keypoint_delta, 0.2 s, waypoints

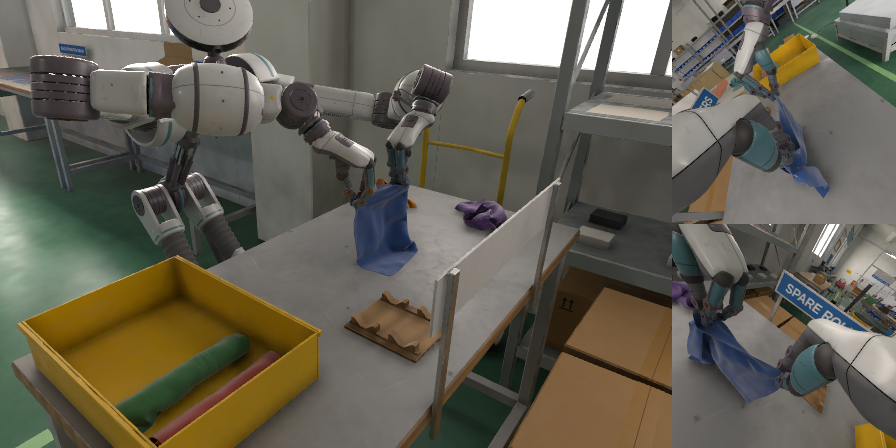R 54 420 1046, 12 99 5, 92 -9 -39, 0, tips 22 48 154, 32 62 155, 6 60 153. L 168 420 1194, 0 100 0, 54 0 84, 0, tips 22 -47 154, 33 -64 155, 5 -58 153. Base. Camera 1465, 0 42 91, 100 -1 0

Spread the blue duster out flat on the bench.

R480523516502501498502500499t503530488i496479491m500494497 L481524515500501502500501502t503466486i495521491m501508496 B500500500
